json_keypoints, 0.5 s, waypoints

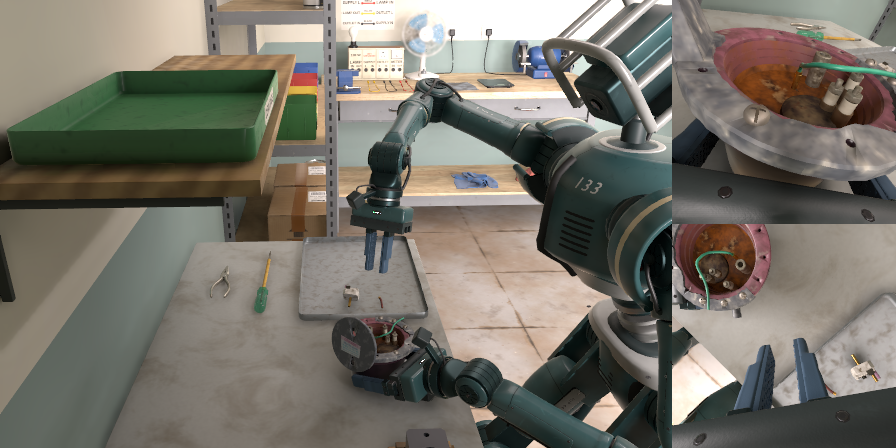R 437 -104 160, 11 23 -97, 84 -54 -3, 20. L 449 35 24, 70 -65 -29, -68 -74 2, 99. Base. Camera 568 956 703, -5 -92 -39, -100 5 -1
{"right": {"points": [423.9, -131.3, 276.0, 420.6, -93.3, 160.5, 454.1, -114.8, 159.4]}, "left": {"points": [365.3, 113.0, 59.2, 409.2, -8.9, 25.4, 489.6, 78.6, 23.2]}, "base": [0.0, 0.0, 0.000]}

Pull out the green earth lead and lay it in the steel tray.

{"right": {"points": [416.6, -8.5, 274.6, 401.2, 4.3, 154.6, 432.0, -20.9, 154.6]}, "left": {"points": [365.3, 113.2, 59.3, 412.6, -5.0, 25.3, 486.2, 75.2, 23.5]}}
